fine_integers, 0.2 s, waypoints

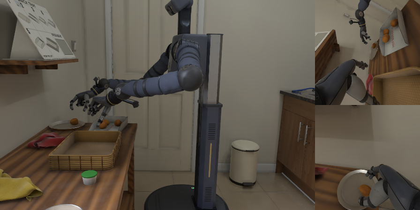R 662 -80 103, 20 56 -80, 98 -19 11, 62, tips 15 9 124, 24 86 126, 6 85 125, -10 40 66, -21 39 59. L 500 277 130, 57 4 -82, -42 88 -25, 96, tips 15 12 123, 24 -105 124, 6 -106 126, -10 -40 67, -21 -39 60. Base. Camera 279 1444 430, -6 -98 -20, -100 6 1
66249,-8006,10268,-20671,-17629,-7754,6161,1516,871,12440,2372,8558,12558,585,8506,12497,-986,4035,6585,-2114,3892,5940,50007,27728,13020,-6469,24629,-1504,9600,1514,1241,12288,2404,-10541,12434,646,-10642,12578,-972,-3989,6658,-2086,-3909,5998,0,0,0

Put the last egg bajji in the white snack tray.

67912,-8869,10283,-21220,-16235,-8159,6188,1515,800,12437,2374,8570,12558,588,8488,12494,-989,4044,6628,-2108,3930,5897,50009,27738,12968,-6471,24633,-1508,9600,1506,1256,12329,2359,-10556,12428,643,-10660,12575,-972,-4017,6647,-2151,-3866,6074,0,-2,0
